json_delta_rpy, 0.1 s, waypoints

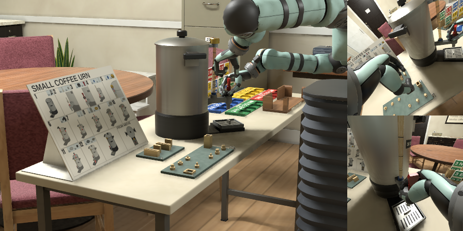R 500 -99 141, 4 66 -75, 100 -6 1, 7, tips 14 34 101, 19 48 103, 5 60 105. L 398 155 247, 0 -26 -97, -100 -1 0, 13, tips 14 -22 91, 14 -57 92, 5 -37 62. Base. Camera -285 1744 548, 47 -85 -24, -88 -48 0

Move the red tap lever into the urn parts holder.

{"right": {"position": {"x": -10.4, "y": 13.7, "z": -1.0}, "rotation": {"roll": 0.1, "pitch": 0.2, "yaw": -2.7}, "grip": 0.00, "thumb": {"thumb_x": 3.3, "thumb_y": 20.3, "thumb_z": -11.2}, "index": {"index_x": -1.3, "index_y": -9.2, "index_z": -4.0}, "middle": {"middle_x": -0.5, "middle_y": -19.7, "middle_z": -7.5}}, "left": {"position": {"x": -0.2, "y": 1.8, "z": -0.2}, "rotation": {"roll": -0.1, "pitch": -0.1, "yaw": 0.0}, "thumb": {"thumb_x": 0.1, "thumb_y": 0.4, "thumb_z": 0.1}, "index": {"index_x": 0.2, "index_y": -0.9, "index_z": -0.4}, "middle": {"middle_x": 0.0, "middle_y": 0.0, "middle_z": 0.1}}, "base": {"forward": 0.1, "left": -0.2, "turn_left": 0.0}}
